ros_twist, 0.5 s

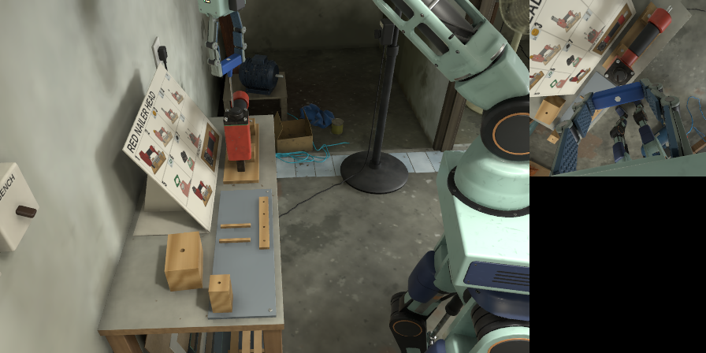R 581 -293 346, 1 -1 -100, -41 -91 1, 75. Base. Camera 293 633 783, 17 -75 -64, -98 -19 -4

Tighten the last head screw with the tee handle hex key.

twist: {linear: {x: 0.025, y: 0.041, z: -0.007}, angular: {x: -0.01, y: 0.02, z: 2.20}}
gripper: {position: 0.065}
cmd_vel: {linear: {x: 0.000, y: 0.000}, angular: {z: 0.000}}
